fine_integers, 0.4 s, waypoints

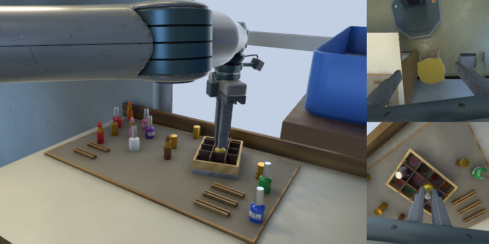R 610 -613 85, 0 1 -100, -79 -61 -1, 15. L 355 72 325, 0 0 -100, 0 100 0, 128. Base. Camera -109 -792 419, 87 34 -36, 38 -92 3
61006,-61279,8482,-28131,13749,40,1482,35463,7220,32502,21,-31388,-23,12800,0,0,0

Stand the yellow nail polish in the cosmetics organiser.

61009,-61273,8408,-28132,13747,33,2982,35484,7221,32489,24,-31387,-55,12800,-7,21,1
